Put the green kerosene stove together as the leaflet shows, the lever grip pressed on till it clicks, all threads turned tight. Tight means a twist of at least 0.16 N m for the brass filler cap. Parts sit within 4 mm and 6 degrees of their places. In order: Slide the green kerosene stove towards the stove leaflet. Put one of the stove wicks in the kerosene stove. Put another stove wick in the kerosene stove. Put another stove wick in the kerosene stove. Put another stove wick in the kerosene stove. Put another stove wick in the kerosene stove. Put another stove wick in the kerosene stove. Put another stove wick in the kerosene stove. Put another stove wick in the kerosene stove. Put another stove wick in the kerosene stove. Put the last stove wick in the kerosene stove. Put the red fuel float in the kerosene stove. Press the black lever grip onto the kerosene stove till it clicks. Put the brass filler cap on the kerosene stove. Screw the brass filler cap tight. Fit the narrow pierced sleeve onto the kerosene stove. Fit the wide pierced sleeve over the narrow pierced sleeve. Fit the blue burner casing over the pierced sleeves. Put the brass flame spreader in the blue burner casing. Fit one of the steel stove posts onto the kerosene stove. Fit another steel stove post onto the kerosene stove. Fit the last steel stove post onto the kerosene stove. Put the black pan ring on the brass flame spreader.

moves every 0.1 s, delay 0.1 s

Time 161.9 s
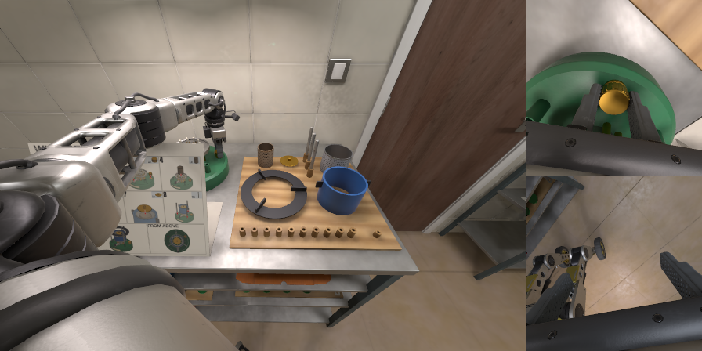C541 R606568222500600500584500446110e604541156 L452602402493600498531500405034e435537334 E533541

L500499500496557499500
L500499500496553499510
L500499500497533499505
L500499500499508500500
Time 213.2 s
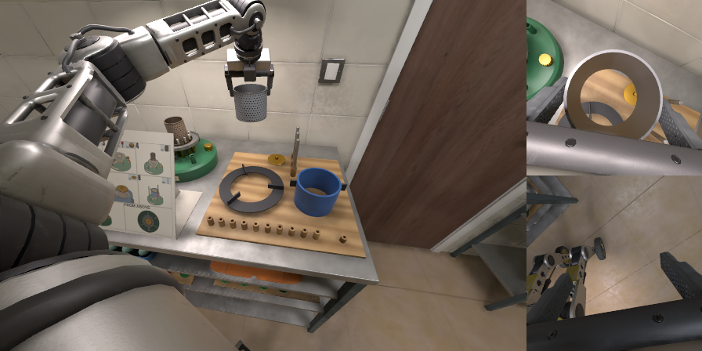C541 R606568222500600500584500446110e604541156 L484542402494586550599500512106e433514332 E533541

L444500506500489500500
L444500506500488500500
L444500506500487500500
L444500506500486500500
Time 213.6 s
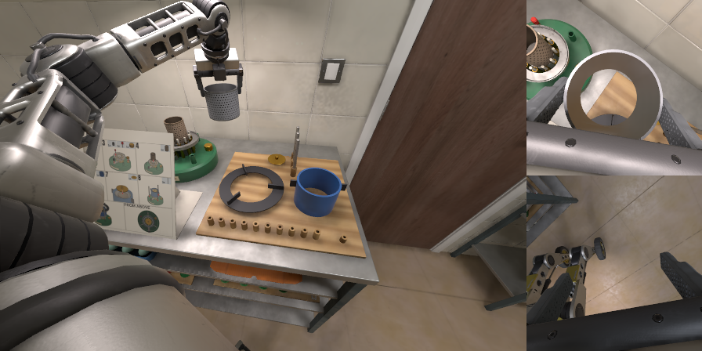C541 R606568222500600500584500446110e604541156 L460543405486587548596500528106e421517328 E533541

L443501506500485500500e485501493
L444502505500483500500e487499492
L445503505500482500500
L449504505500485501500
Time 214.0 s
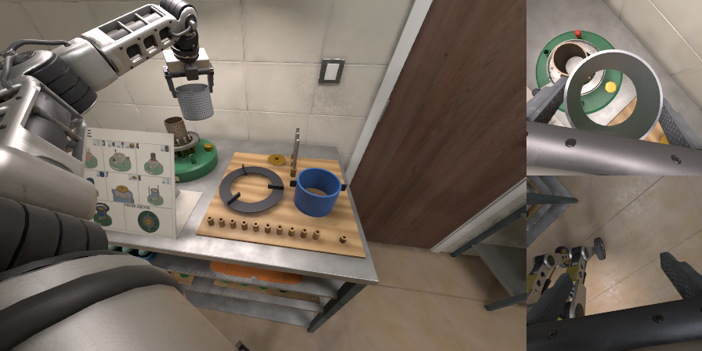C541 R606568222500600500584500446110e604541156 L436543407476587544587499549106e414518324 E533541

L453505505500488501500
L462509504
L473511503500498500500
L486508501
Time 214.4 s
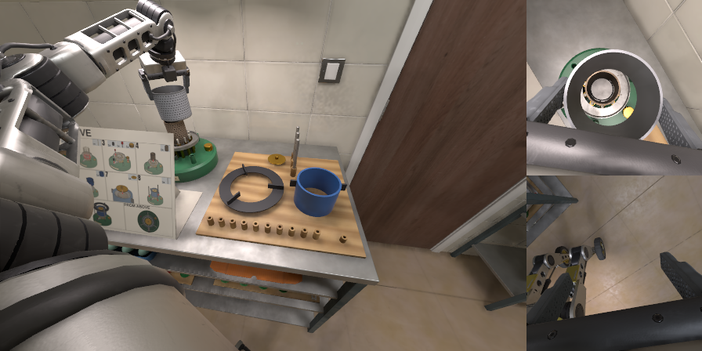C541 R606568222500600500584500446110e604541156 L416546409468587538577500564106e411519323 E533541

hold
hold
L500499500
hold
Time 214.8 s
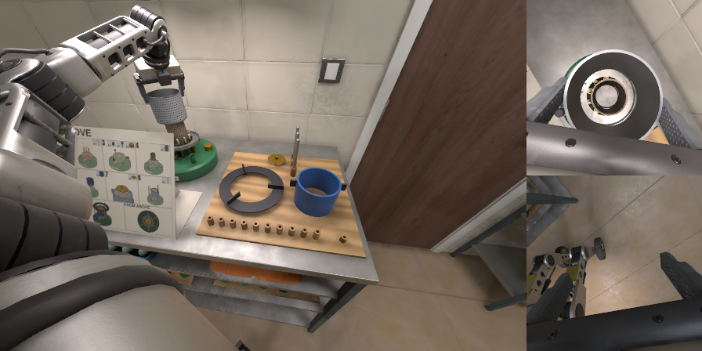C541 R606568222500600500584500446110e604541156 L412548410468587538577500564106e410520322 E533541

L500502500
L501515500
L500529500501500500500
L499537500
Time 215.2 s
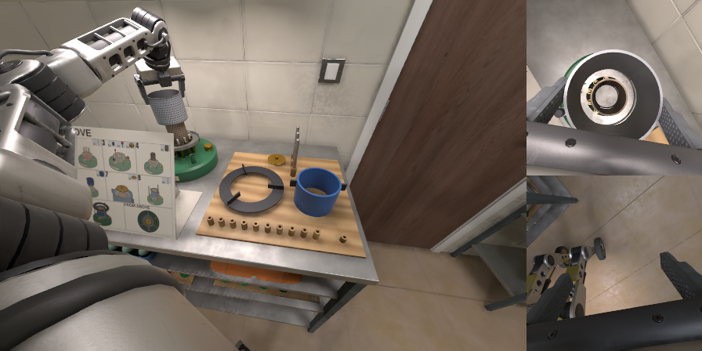C541 R606568222500600500584500446110e604541156 L412550410468587538577500564106e410521322 E533541

L500538500
L500532500
L501525500
L500516500
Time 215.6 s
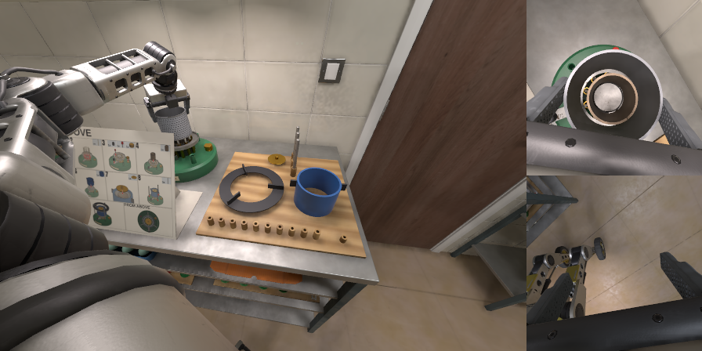C541 R606568222500600500584500446110e604541156 L412566410468586539577500564106e407526320 E533541

L500510500
hold
hold
L500500500
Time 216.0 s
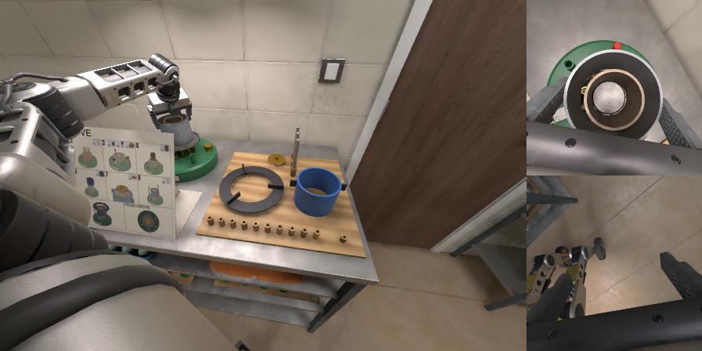C541 R606568222500600500584500446110e604541156 L412571410468586539577500564106e406527320 E533541

hold
L500500500500500500510
hold
L500498500
L500488500
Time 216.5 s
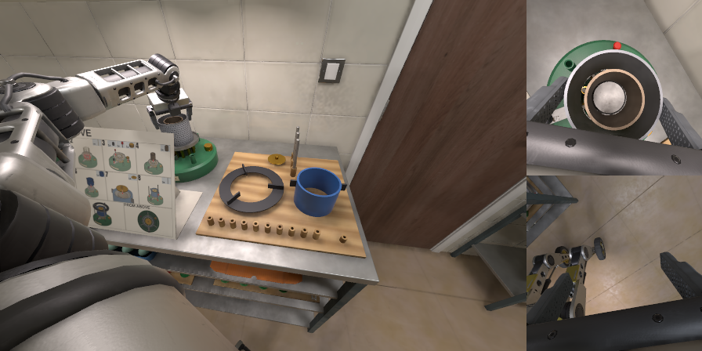C541 R606568222500600500584500446110e604541156 L412571410468586539577500564110e406527320 E533541

L502476500
L513468497
L524468494
L528478494500506500500
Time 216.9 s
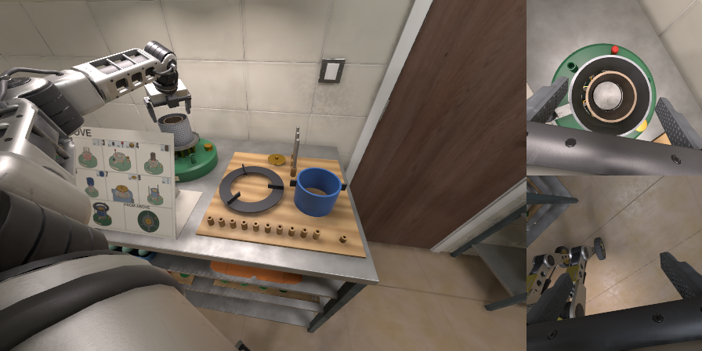C541 R606568222500600500584500446110e604541156 L414562409468587539577500564110e407525321 E533541

L526492495499513500500
L524500496498517499500
L524502497498519499500e495497495
L526503496499520499500e495497496
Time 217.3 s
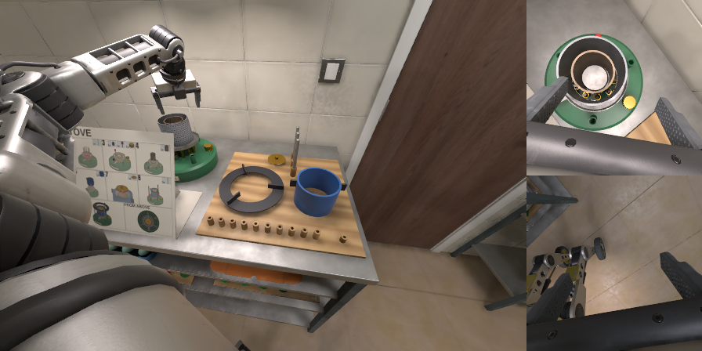C541 R606568222500600500584500446110e604541156 L426557407475587542586500551110e408524321 E533541

L527504495499520499500e495501496
L529506494498519500500
L530507494498519500460
L533508494499519499460
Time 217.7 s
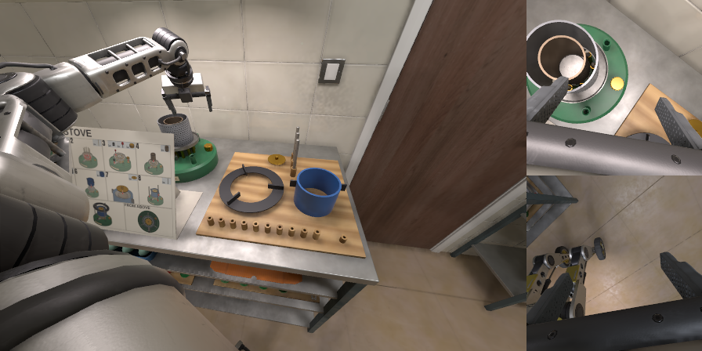C541 R606568222500600500584500446110e604541156 L437559405488588546597500524110e406524320 E533541

L534509493499519499460
L535510492499519500460
L535510491498520500460
L534510490498520500485
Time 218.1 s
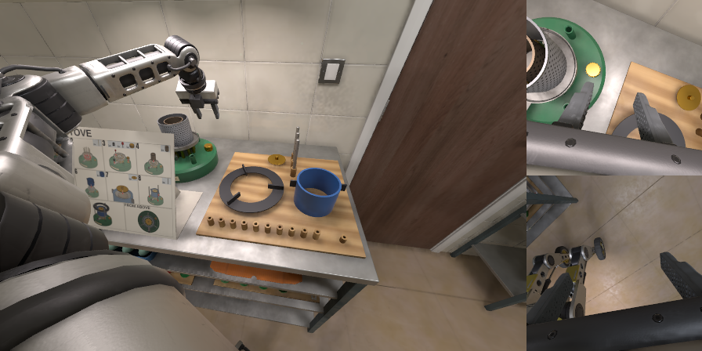C541 R606568222500600500584500446110e604541156 L451562402502589546600500496037e407525320 E533541

L534510489499519500500
L533510487499519500500
L533510486498519500500
L531510485498519501500
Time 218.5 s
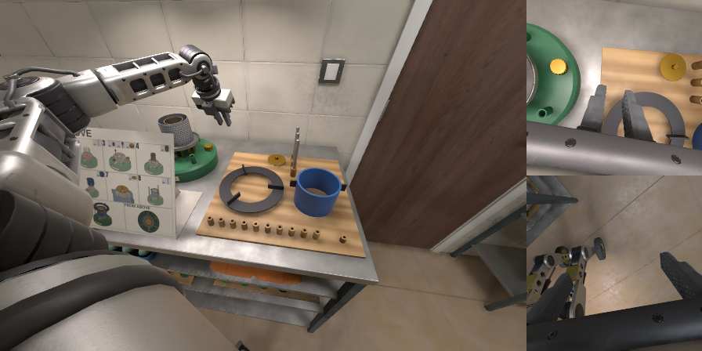C541 R606568222500600500584500446110e604541156 L466567397514590541595500467022e409525322 E533541

L531510484499519501500
L530510482499519500500
L530510481499519500500e508498505
L529509481499519501500
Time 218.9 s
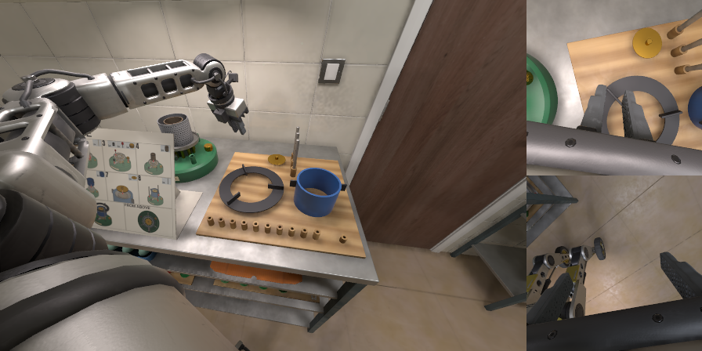C541 R606568222500600500584500446110e604541156 L479571391524591534582500442022e412526324 E533541

L529509480499519501500
L528510478498520501500
L527510477499519501500
L526510477499519501500
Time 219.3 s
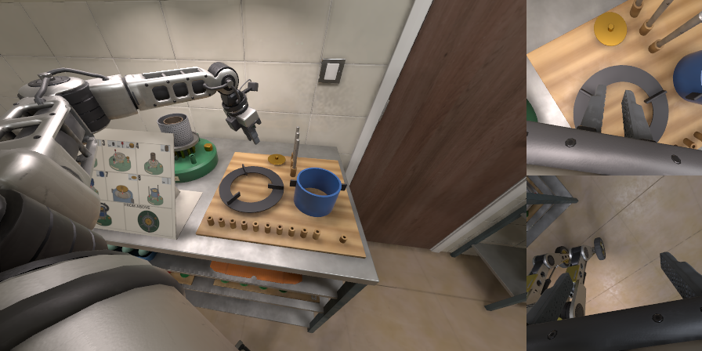C541 R606568222500600500584500446110e604541156 L492575382531592524562500421022e416526326 E533541

L525510477499519501500
L524509478499519501500
L522509479500519501500
L521508480500519501500
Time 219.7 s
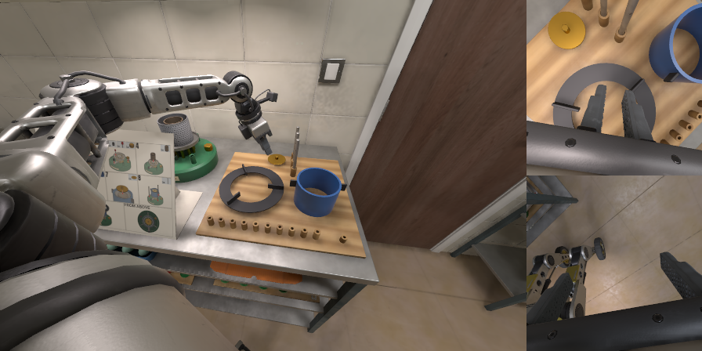C541 R606568222500600500584500446110e604541156 L502579372535593514538500407022e420527329 E533541

L520507481500519501500
L518508482499519502500
L517508483499519502500e514499505
L517507483500517501500
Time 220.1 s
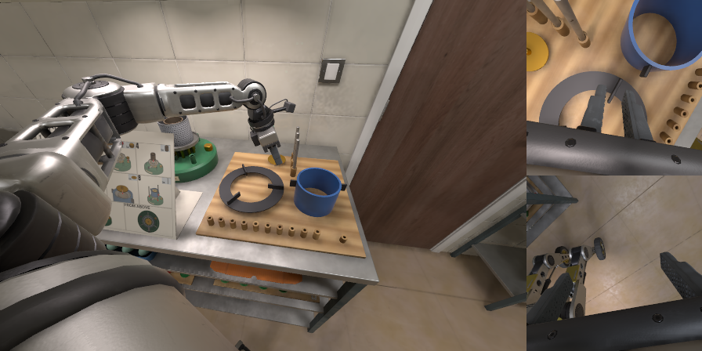C541 R606568222500600500584500446110e604541156 L511583364535593504510500400022e426529331 E533541

L518508483500514501500
L519510482500508501500
L519511484500503500500
L512507489
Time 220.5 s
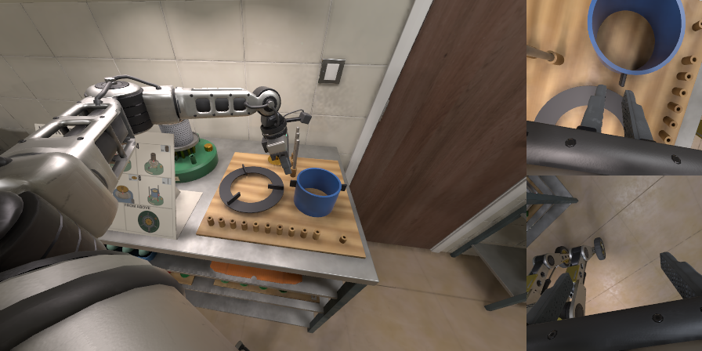C541 R606568222500600500584500446110e604541156 L519587357534594497490500401022e433529334 E533541

hold
L500500500
hold
L500502500
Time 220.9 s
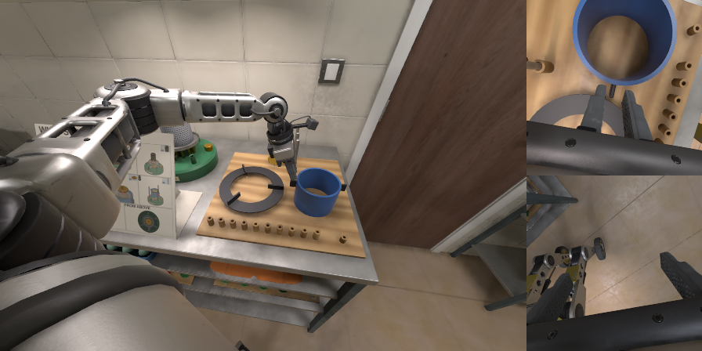C541 R606568222500600500584500446110e604541156 L522588354534594496489500401022e435530334 E533541

L500511500
L499521501
L500525501500501500500
L500523500
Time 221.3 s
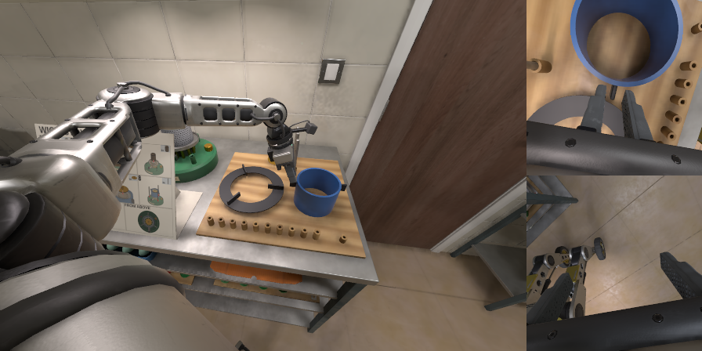C541 R606568222500600500584500446110e604541156 L522593354534594496489500401022e435532334 E533541

L500514500
hold
hold
L500500500500500500478
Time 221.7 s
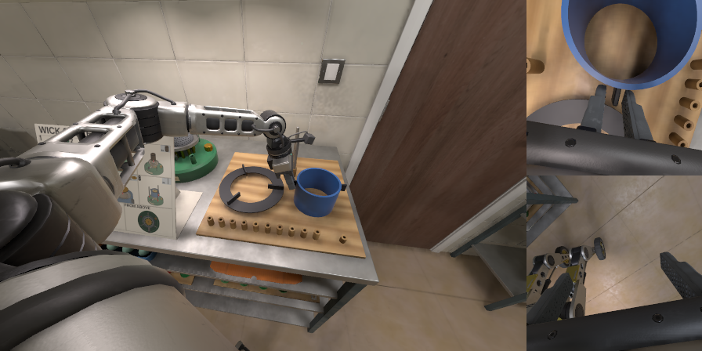C541 R606568222500600500584500446110e604541156 L522599354534594496488500401022e436535334 E533541

hold
hold
hold
L500498500
L500487500
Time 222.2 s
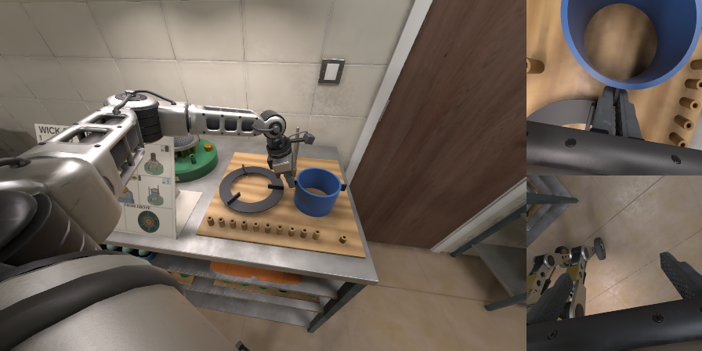C541 R606568222500600500584500446110e604541156 L522599354534594496488500401006e436534334 E533541

L499473500
L499458501
L498449502e494478498
L495444503
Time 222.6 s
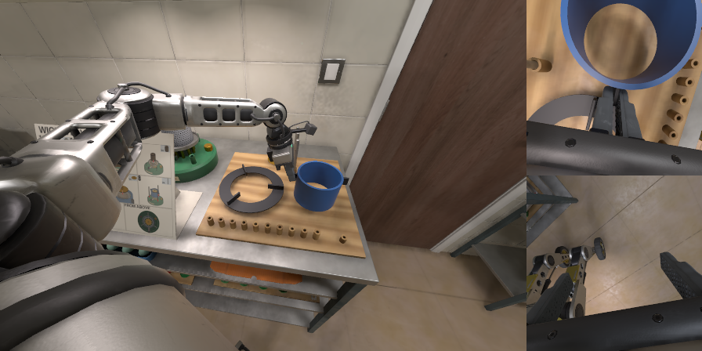C541 R606568222500600500584500446110e604541156 L521589354533594496488500401006e434531334 E533541

L492445504500499499500
L490452506500494499500
L489460507500489500500
L488469508500485500500
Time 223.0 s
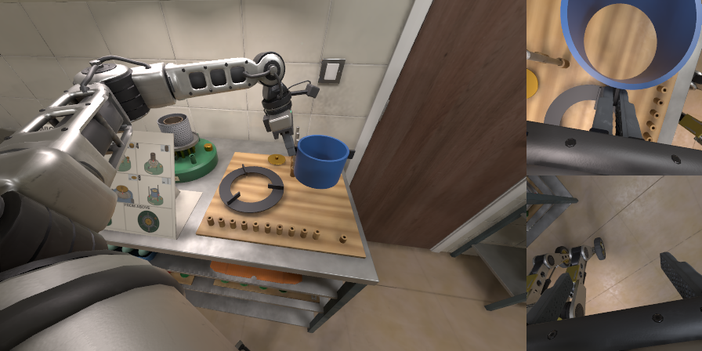C541 R606568222500600500584500446110e604541156 L518567356534594497492500400006e432522333 E533541

L487475509500482499500
L485481510500481499500
L485484510500481499500
L483488511500481499500
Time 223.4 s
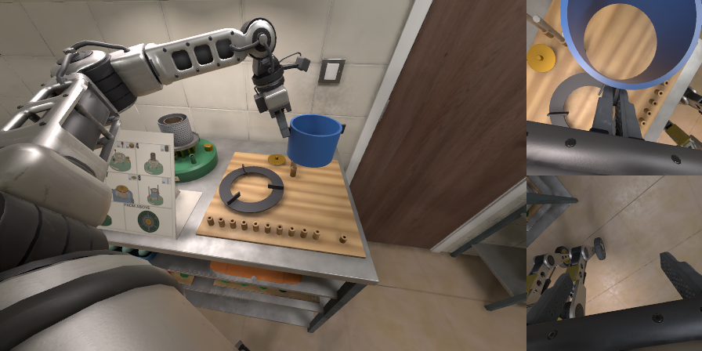C541 R606568222500600500584500446110e604541156 L512556360533594506517500401006e428518331 E533541

L482491512500481499500
L480494512500481499500
L480495512500481499500
L481495512500481499500
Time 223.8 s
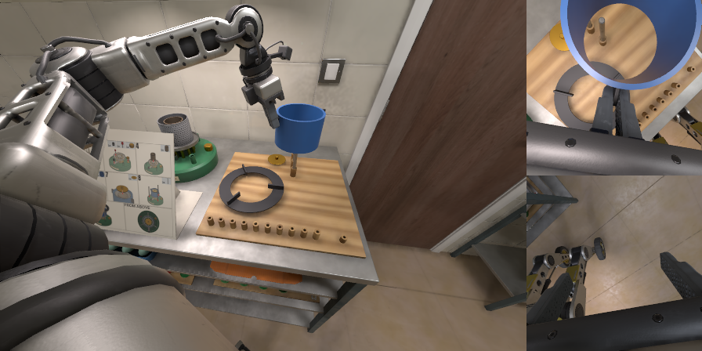C541 R606568222500600500584500446110e604541156 L505552365531594515544500410006e423517329 E533541

L482495511501481500500e491496495
L482496511501481500500e492495495
L482496510500481499500
L482496511500480499500
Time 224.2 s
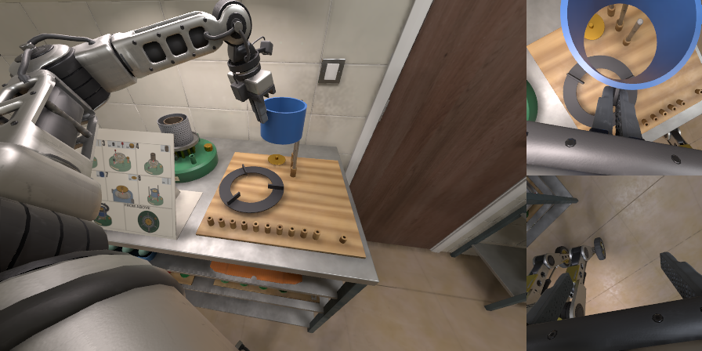C541 R606568222500600500584500446110e604541156 L497550370525594523568500426006e420516327 E533541

L482496511501480500500
L483496510501481500500
L484496509500481499500
L484496508500481499500
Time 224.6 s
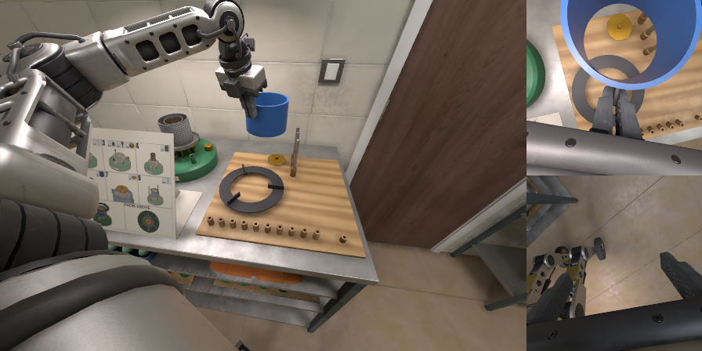C541 R606568222500600500584500446110e604541156 L489549374517594529586500449006e417516326 E533541

L484496508501481500500
L479495511501481500500
L473494515501481500500
L469493517501481500500
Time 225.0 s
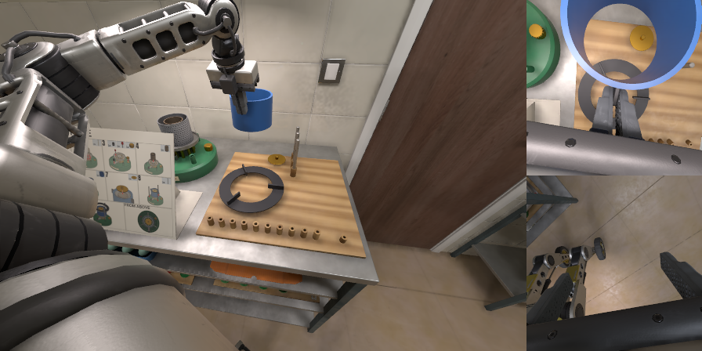C541 R606568222500600500584500446110e604541156 L481547378508594533597500476006e416516325 E533541

L469493516501481500500
L473493514501481500500
L476494512501481500500
L479495511501481500500e502494500
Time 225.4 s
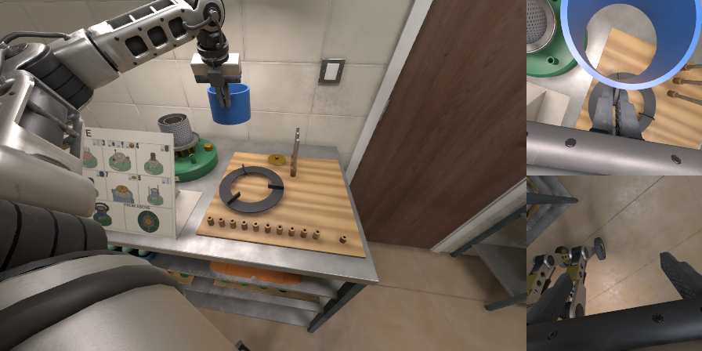C541 R606568222500600500584500446110e604541156 L469545385499594534600500505006e415516324 E533541

L480496510500480500500
L481496509501480500500
L482497509501481500500
L482497509501481500500
